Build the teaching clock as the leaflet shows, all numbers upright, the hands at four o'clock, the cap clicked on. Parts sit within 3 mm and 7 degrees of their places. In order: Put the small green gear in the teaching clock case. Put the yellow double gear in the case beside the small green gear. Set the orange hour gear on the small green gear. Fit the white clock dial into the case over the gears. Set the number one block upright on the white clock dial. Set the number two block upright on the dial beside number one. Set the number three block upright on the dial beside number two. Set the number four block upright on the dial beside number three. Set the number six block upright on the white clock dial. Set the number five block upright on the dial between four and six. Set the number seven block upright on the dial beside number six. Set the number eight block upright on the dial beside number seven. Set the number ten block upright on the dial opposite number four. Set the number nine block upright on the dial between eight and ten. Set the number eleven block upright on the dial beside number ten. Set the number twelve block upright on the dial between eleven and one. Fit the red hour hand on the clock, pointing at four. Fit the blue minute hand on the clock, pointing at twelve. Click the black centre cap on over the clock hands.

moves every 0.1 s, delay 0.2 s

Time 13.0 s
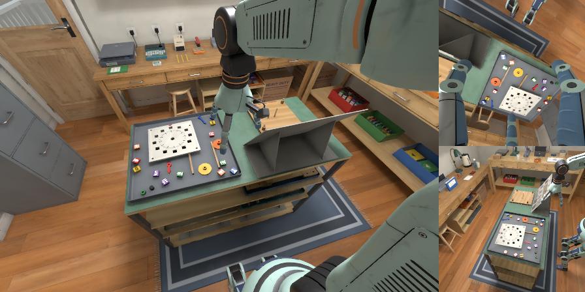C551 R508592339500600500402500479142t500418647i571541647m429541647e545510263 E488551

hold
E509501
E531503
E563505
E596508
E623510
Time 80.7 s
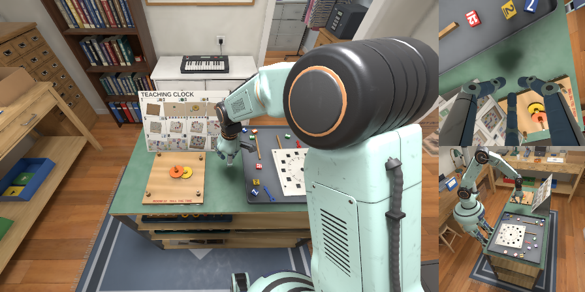C550 R508647354500600503418502444026t500479647i518510647m482511646e534528290 E500550

R563500501
R562500501501501499500
R563500502501501499500
R564500502
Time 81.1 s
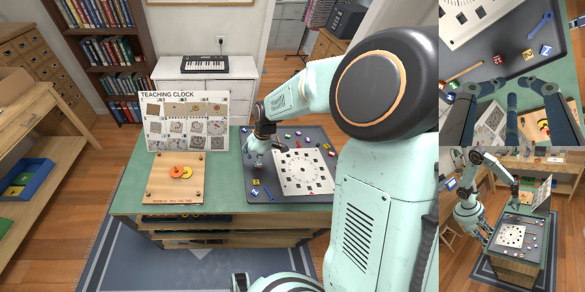C550 R539647354499600504417502444026t500479647i518510647m482511646e546524289 E500550

R563501502501501500500
R563501501502501500500
R564501501
R560507502501500499500
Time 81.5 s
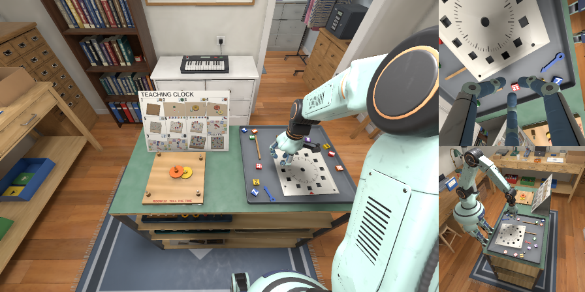C550 R563647355499600505416502445026t500479647i518510647m482511646e557524289 E500550

R556516502501501499500
R540527502
R521534501
R508529501
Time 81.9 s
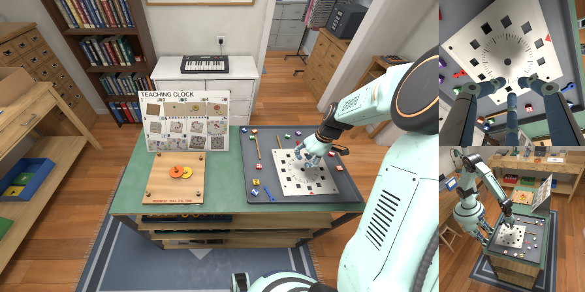C550 R592652356499600507415503447026t500479647i518510647m482511646e568528291 E500550

R502519500
R500508500
hold
hold
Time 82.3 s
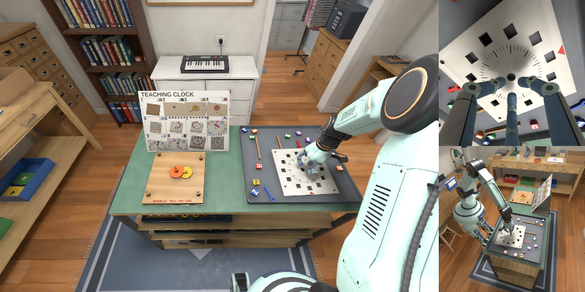C550 R596662356499600507415503447026t500479647i518510647m482511646e573535298 E500550

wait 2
Rt500496501i504502501m496502501
Rt500473505i524514505m477513505
Rt500445500i550529499m451528499
Rt500425483i564537487m435537486
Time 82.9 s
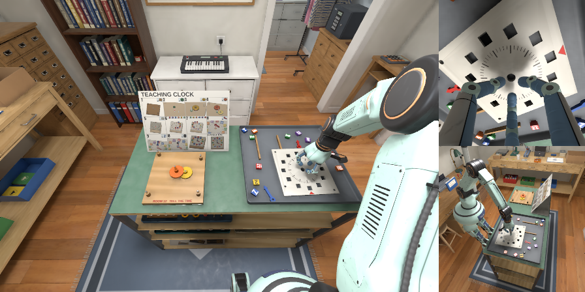C550 R596662356500600507415504447030t500477647i520511647m480512647e573535298 E500550

Rt500440478i556533478m444532479
Rt500464480i535520479m465520479
Rm484509488
hold
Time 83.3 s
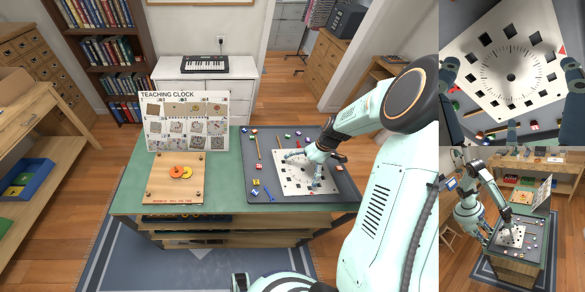C550 R596662356500600507415504447142t500401635i586550637m414550637e573535298 E500550

hold
Rt500499498
R500501500t500506504i494497504m506496504
R500505502500499500500t500512509i488494508m512493508
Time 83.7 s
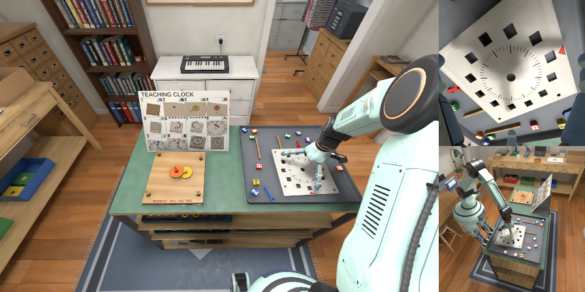C550 R596662356500600507415504447142t500391628i594554630m404555629e573535298 E500550

R500508504500498500500t500511509i489494508
R500509504t500512509i490494508m510495507
R500509502t500502501i498499501m502499501
R500509500t500506503i492495504m508496505
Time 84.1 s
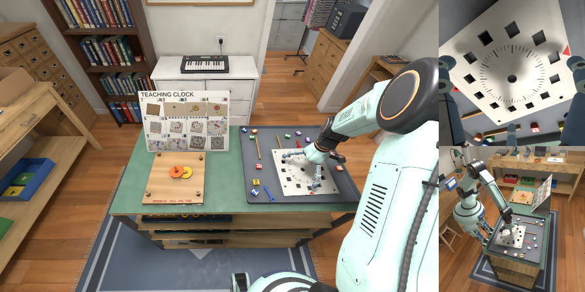C550 R596664357500600507416504445142t500401635i585549636m414549635e574536299 E500550

R500509500t500500501i499499501m502499502
R500509500t500505503i493496505m507496504
R500509500t500509504i487492507m513493506
R500508500t500502501i499500500m501499501
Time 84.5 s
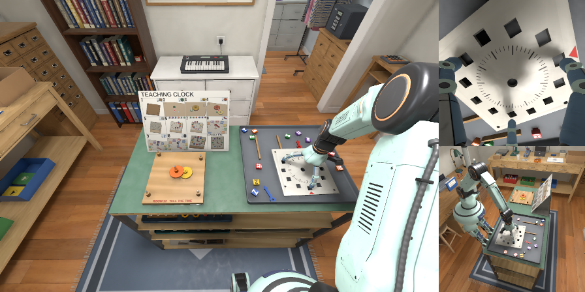C550 R596669357500600507416504445142t500407640i579545641m420546640e574539301 E500550

R500508500t500505502i495497502m506496503
R500508501t500496499i506504497m493504498
R500507501i504502498m496502498
Rt500501501i497498502m502499501
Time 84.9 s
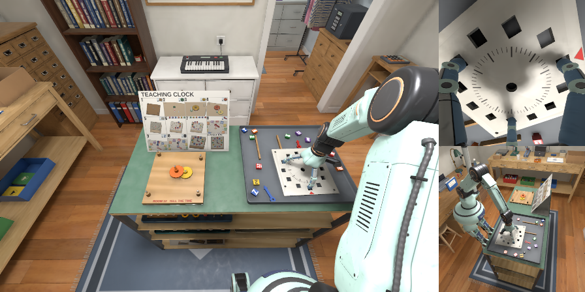C550 R596672357500600507416504445142t500412642i576544643m425543643e575541303 E500550

R500501500t500505502i494496503m506496503
Rt500507503i490494505m509495504
Rt500510504i486492506m512493505
Ri486492507m513493506
Rt500510504i485491506m514492506
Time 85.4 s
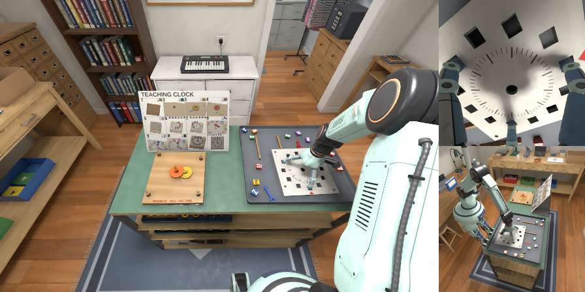C550 R596673357500600507416504445142t500413643i576544642m425543643e575542304 E500550

Rt500511505i484491507m515491507
Rt500512505i483490507m516490507
Rt500513505i481490507m518489507
Rt500514505i480489508m519488507
R500496500t500515505i479488508m520488507
R500488500
R500475500
R499464500501501500500t500515505i480489507m521487507
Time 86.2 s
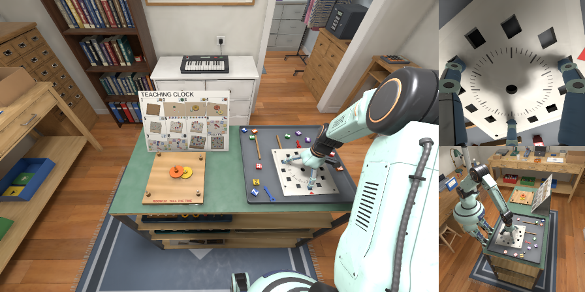C550 R596673357500600507416504445142t500413644i575543644m425543644e575541303 E500550

R492456499500505501500
R482456499499511501500
R470466499499518501500
R462481498499523502500
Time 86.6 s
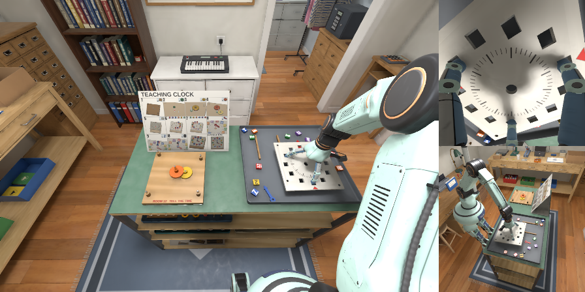C550 R595659357499600508415504448142t500413644i575543644m425543644e572533296 E500550

R459492499499525502500
R458497499499526502500
R458499499499526503500
R458499499499526503500
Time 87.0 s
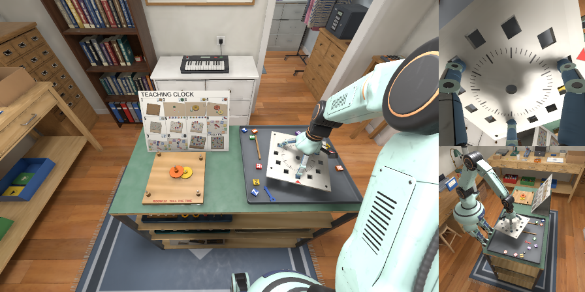C550 R579649357500600507402502479142t500413644i575543644m425543644e563526291 E500550

R458499499499527502500
R458500498500526502500
R459500498500526502500
R458499498499527502500
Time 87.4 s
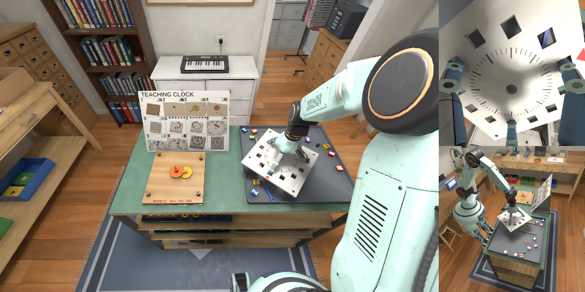C550 R561649356500600506402499519142t500413644i575543644m425543644e556525290 E500550

R458499499499526502500
R458500499499526502500
R459500498499526502500
R458499498500526502500
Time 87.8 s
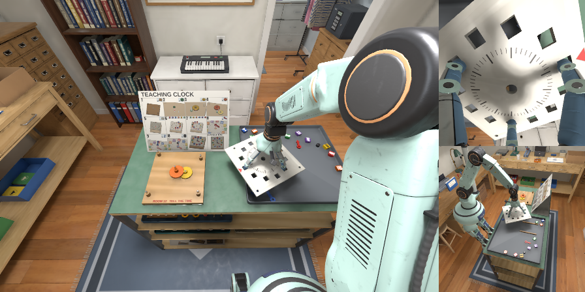C550 R542649355500600505417497556142t500413644i575543644m425543644e548525290 E500550

R459499499500525502500
R459499499499526502500
R458499499499527502500t499515505i481490506m522487507
R457499499500527501500
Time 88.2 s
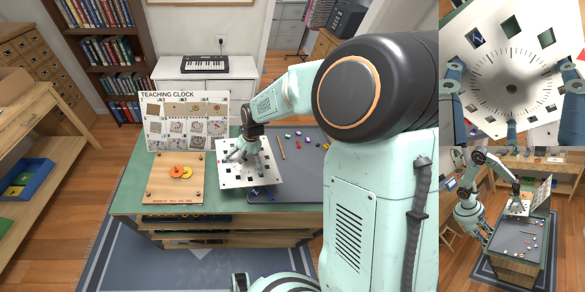C550 R524649354500600504445497583142t500413644i575543644m425543644e540526290 E500550

R458499498500526501500
R458499498499526502500
R459499499499526502500
R459499499500526501500
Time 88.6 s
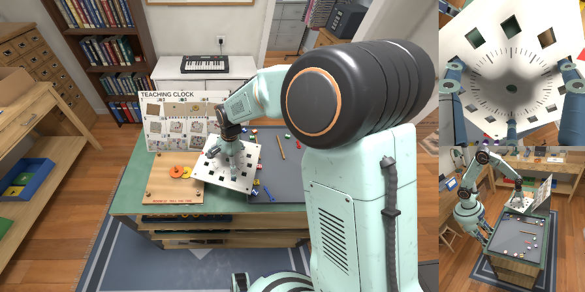C550 R508649354500600503478497598142t500413644i575543644m425543644e532529291 E500550

R458499498500526501500
R458499498500526501500
R458500499499526501500
R459499499499526501500
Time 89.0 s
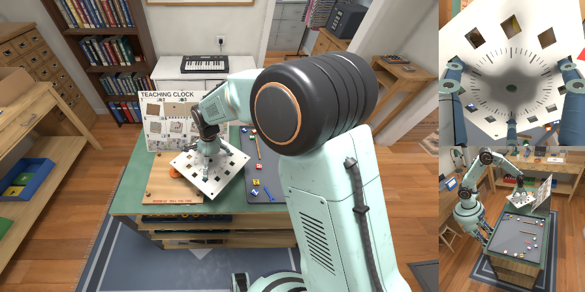C550 R487649353500600502523498597142t500413644i575543644m425543644e524533292 E500550

R459499498500526501500
R459499498500526501500
R460500498500524501500
R464501499500522501500
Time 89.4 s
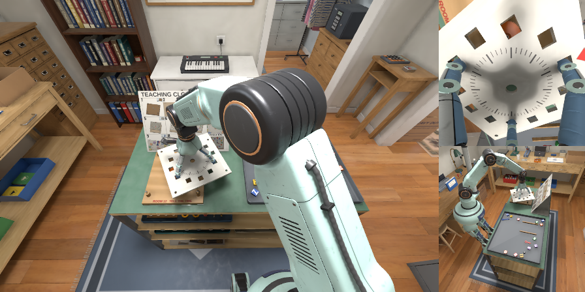C550 R469649352500600501559499581142t500413644i575543644m425543644e514538293 E500550

R473507499500517501500t499515505m521486507
R481512499500512501500t499515505
R490513500500507501500t499516505
R497510500t499516505i481491506
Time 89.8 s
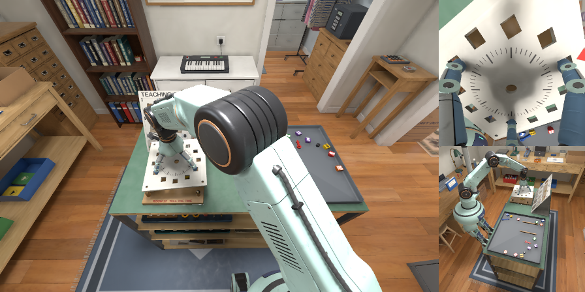C550 R455649351500600501581500559142t500413644i575543644m425543644e506545294 E500550

R500504500t499516505
Rt499516505
Rt499515505
Rt499515505
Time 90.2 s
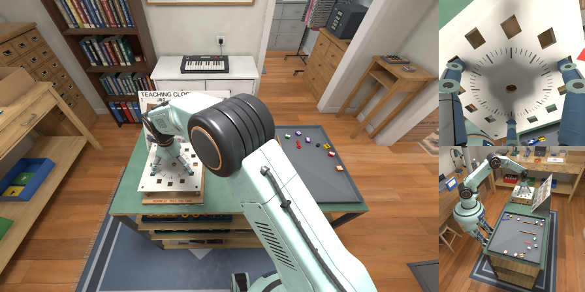C550 R451655351499600500586500552142t500413644i574544644m425543644e503549295 E500550

R500500500t498515505
R500504501t498516505
R500508501499500500500t498516505
R500510501t498516505
R500508500t498515505
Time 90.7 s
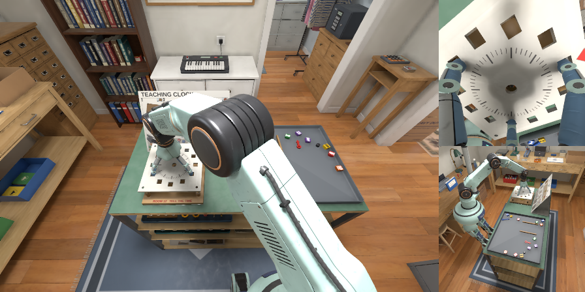C550 R451656351499600500585501552142t500413644i574544644m425543644e503549296 E500550

R500504500t498515505
Rt498515505m522486507
Rt498516505i482490506
Rt498516505
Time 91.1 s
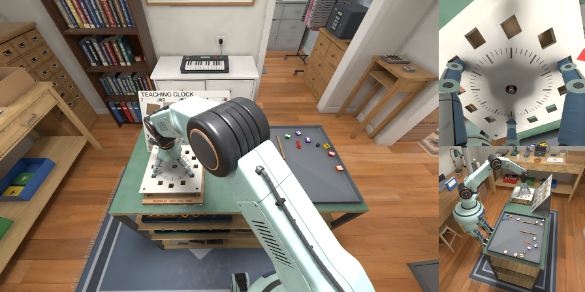C550 R451659351499600500586501552142t500413644i574544644m425543644e502551297 E500550

R500500500t498516505
R501504499t498516505
R501507499t498516505
R501507500t498516505
R500506500t498516505
R500506500t498516505
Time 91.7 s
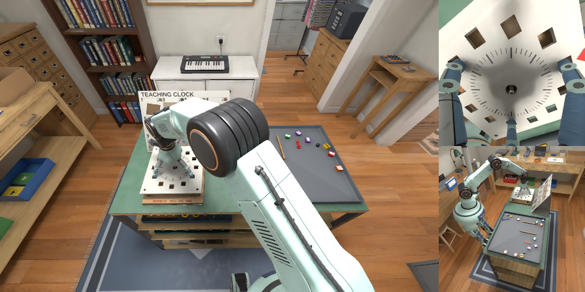C550 R451661351499600500586501552142t500413644i575543644m425543644e502552297 E500550

R500506500t498516505
R500506500t498516505
R500505500t498516505
R500503500t498516505
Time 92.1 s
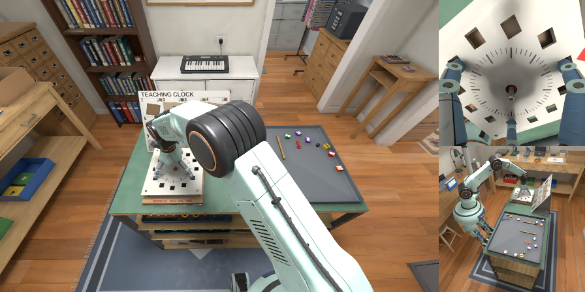C550 R451664351499600500586501552142t500413644i575543644m425543644e502554298 E500550

Rt498516505
Rt498516505
Rt498516505
R500500500t498512504i487493505m517490506
Rt499504502i496498502m505497503
Rt500499499i501501499m499500499
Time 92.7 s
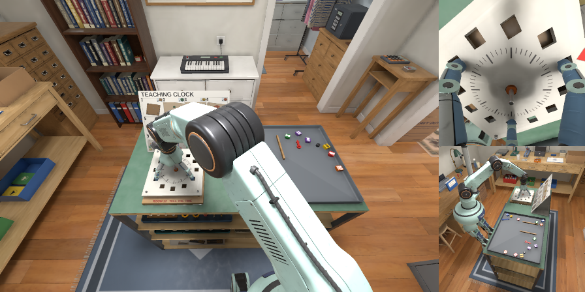C550 R451666351499600500586501552142t500413643i575544643m424544644e501554298 E500550

Rt500497498i503501498m497501498
Rt500497498i502501498m498501498
hold
Ri499500500
Rt500499499i500500501
hold
Ri501500500
Rt500500501m499501500
R500499500t500506504i496497503m503499503
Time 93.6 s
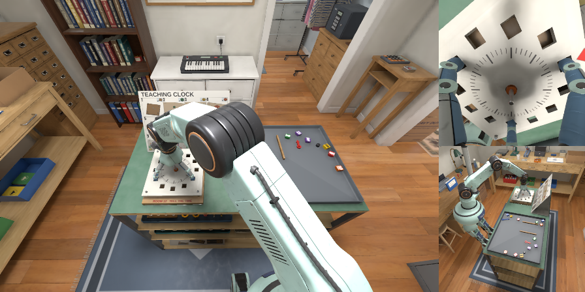C550 R451666351499600500586501552142t500409641i578545642m422545641e501554298 E500550

R500492500t500512506i491495505m509495505
R500482500t500512505m511494505
R500466500t500498499i500501500m504498502
R502452499t500504502i492496504m509495505
R511446499501503500500t500505502i491495504m509495504
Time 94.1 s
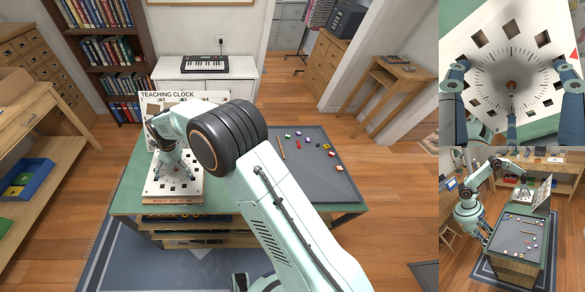C550 R451660351499600500586501552142t500419646i571541646m430541646e502552298 E500550

R522450499501508500500t500507502i490494501m511494500
R539464499501514500500t500509500i492495499m506496498
R553480500502519500500t500509499i495497498m504498497
R560492500503522500500t500509500i493496499m507496499
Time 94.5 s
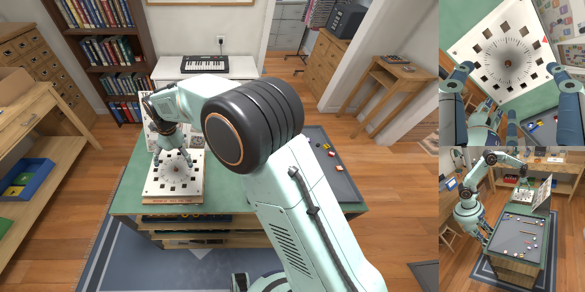C550 R458638351498600502589501545130t500423647i562536648m440535649e509540292 E500550

R560498500503522500500t500508500i491495500m510495500
R560500503503522501500t500508500i491494500m510494500
R560500509503522501500t500508500i491494500m510494500
R558500519503521501500t500507500i491494500m510494500
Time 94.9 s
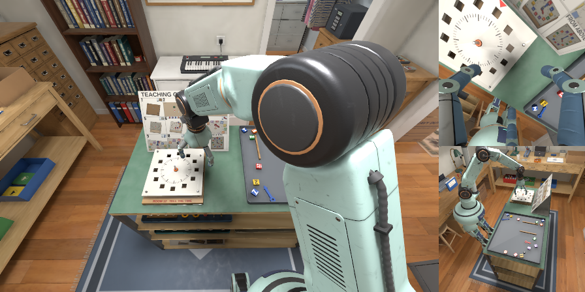C550 R480635352499600506598500518113t500433647i555532647m446531647e524528286 E500550

R554500528503520501500t500507500i491495500m510494500
R546500537502517501500t500508500i490495500m510494500
R540500543502515501500t500509500i490494500m510494500
R535501549502512501500t500509500i489494500m510494500
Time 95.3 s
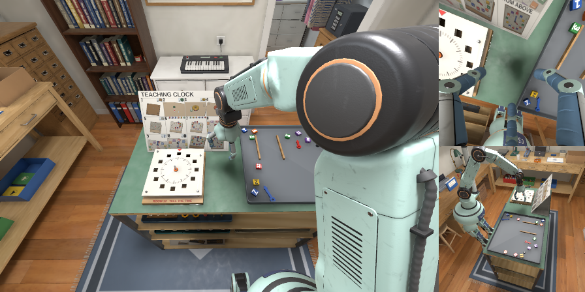C550 R506635360498599511599503485089t500442647i544525647m458524647e535524286 E500550

R530500553502510501500t500509500i489494500m505497500
R526500556502509501500t500512500i495497500m505497500
R522500556502508501500t500512500i496497500m504498500
R520500558503508501500t500506499i497498499m502499499
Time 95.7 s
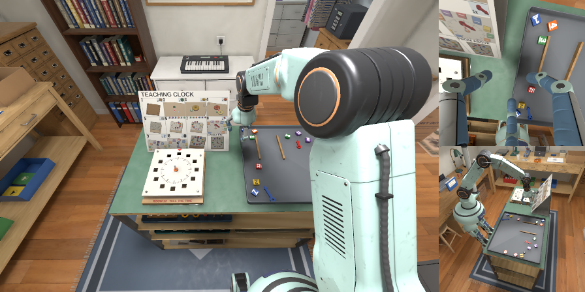C550 R523635384498599513593506465062t500455647i531518647m469518647e540532297 E500550

R520502557503507501500t500506498i489494497m511494497
R519511556502507501500t500504500i499500500m501500500
R517523551502506501500t500506499i494497498m506497498
R513540537502505500500t500502501i504502501m496502501
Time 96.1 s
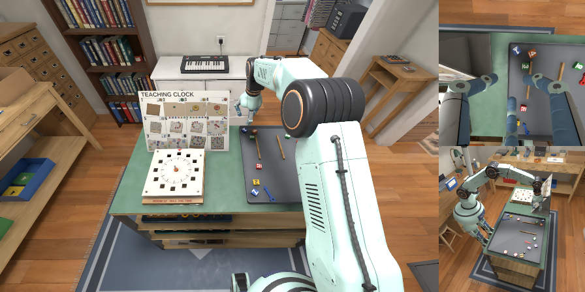C550 R532635409498599516588509454045t500465646i524514646m475514645e543549313 E500550

R507551521
R501550510501501500500
R499542504
R499530501i501501500
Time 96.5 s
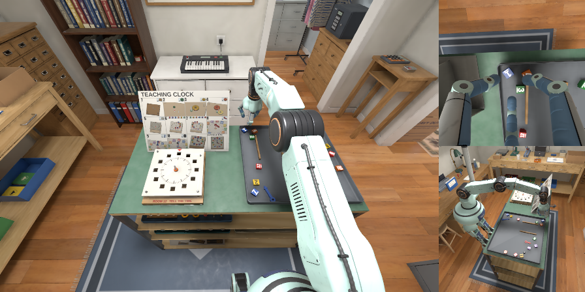C550 R537653422499599516585510449046t500468647i526515646m474515646e545576325 E500550

R499519500
R499508500
hold
R500500500
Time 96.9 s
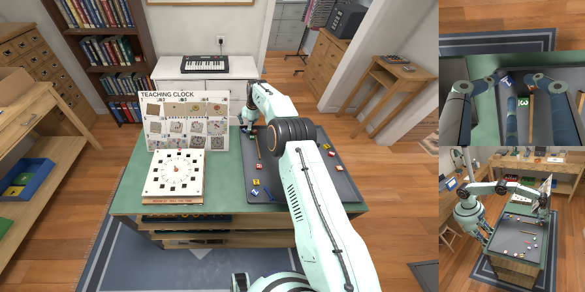C550 R537664423498599517585510449047t500468647i527516646m473516646e545584327 E500550

hold
Rt500504500i497498500m503498500
R499500499500503501500t500504499i496498499m504498499
R498500499500507501500t500503500i497498500m503498500
R497501499500513502500t500503499i497498499m503498499
